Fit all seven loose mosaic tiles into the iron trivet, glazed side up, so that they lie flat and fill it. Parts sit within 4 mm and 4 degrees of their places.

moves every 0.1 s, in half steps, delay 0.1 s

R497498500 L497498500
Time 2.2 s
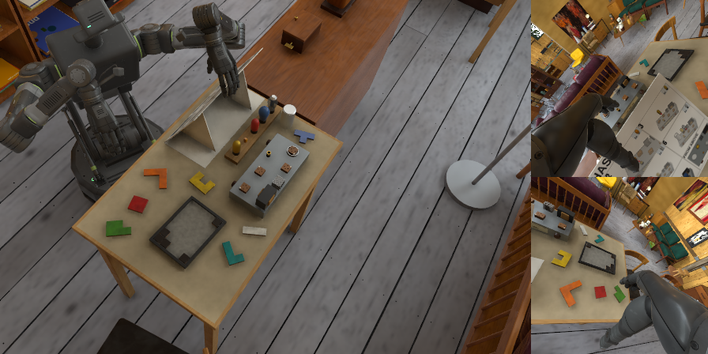C559 R413807461500600500555500417096t515488623i521606624m504606625r487607622l472604602e340803455 L492797516500600500445500583096t515512623i521394624m504394625r487393622l472396602e501806584

L493484502
L489462503e489466498
L463440507e479438505
L427426514e468416514
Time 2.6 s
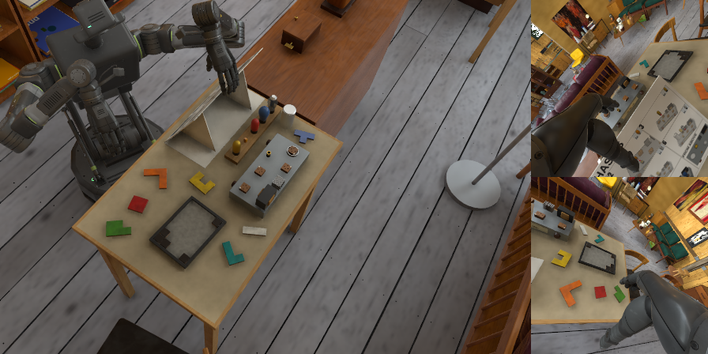C559 R413807461500600500555500417096t515488623i521606624m504606625r487607622l472604602e340803455 L491793516500600500445500583096t515512623i521394624m504394625r487393622l472396602e500804583

L393442521e464416524
L372478526e465426535
L381520523e475450542
R499498501 L409550519e490480532
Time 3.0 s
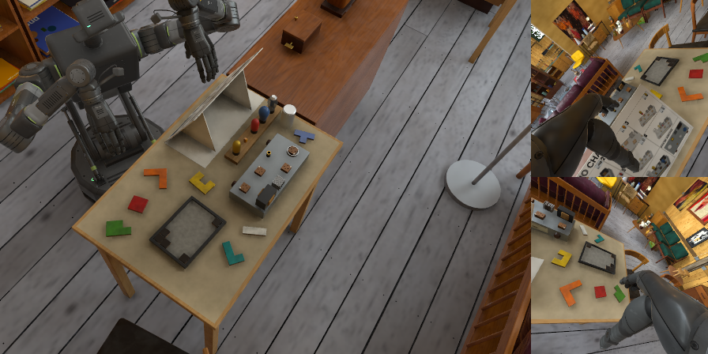C559 R413807461500600500555500417096t515488623i521606624m504606625r487607622l472604602e340803455 L471785520500600500445500583096t515512623i521394624m504394625r487393622l472396602e494788588

L442560512e502504518
L470556505
L489536503
hold
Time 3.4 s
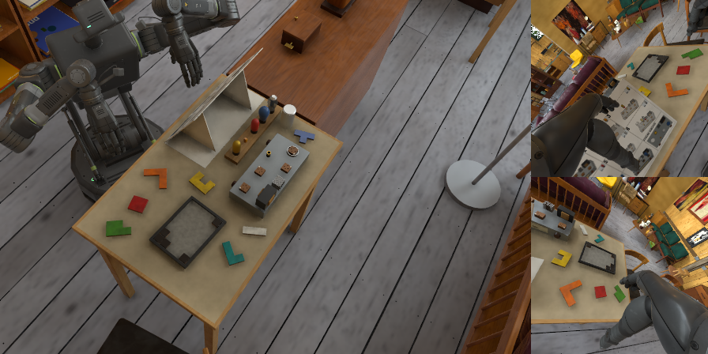C559 R413807461500600500555500417096t515488623i521606624m504606625r487607622l472604602e340803455 L461796522500600500445500583096t515512623i521394624m504394625r487393622l472396602e493787592

hold
L496498502
hold
R497496500 L497498500
R497488503e494488503 L497488503499500499500e501498493
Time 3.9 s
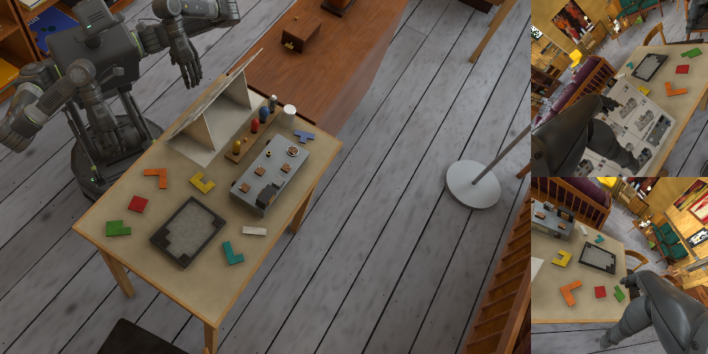C559 R413807461500600500555500417096t515488623i521606624m504606625r487607622l472604602e340803455 L461797522500600500445500583096t515512623i521394624m504394625r487393622l472396602e494788593

R496474504499500499500e489470509 L496474504e502492489
R495460506e484454515 L495460506e501480487
R495450506e481444518 L495452506e498470487
R496442504e484438520 L496442504e495464487
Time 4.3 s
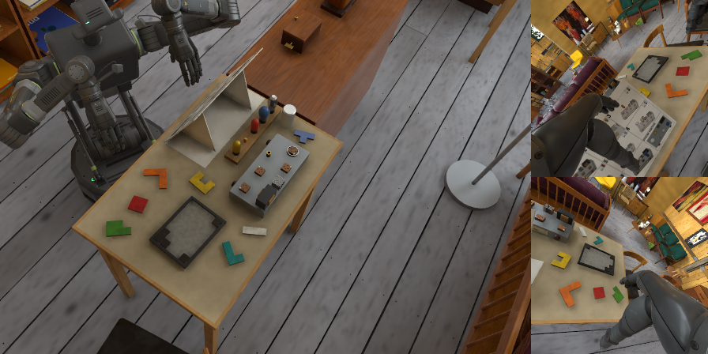C559 R413803461500600499555499417096t515488623i521606624m504606625r487607622l472604602e338798457 L460793523500600499445501583096t515512623i521394624m504394625r487393622l472396602e494786591

R497444500e488442519 L499444501499500499500e494464489
R499450499e489446517 L499448499e494464492
R500454500e489450515 L499454499e496464496
R499454501499500499500e489448515 L497454500e494460500
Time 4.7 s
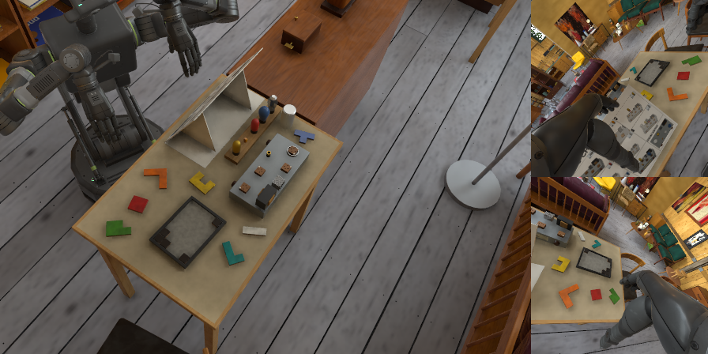C559 R412792462500600500555500417096t515488623i521606624m504606625r487607622l472604602e336786461 L460782523501600499445501583096t515512623i521394624m504394625r487393622l472396602e493779589

R499452501e489448515 L497452503e494460500
R497452500e489448515 L499452501e493460499
R497454500e492452512 L499454501e494462497
R497456500e492450512 L499456499e494462497
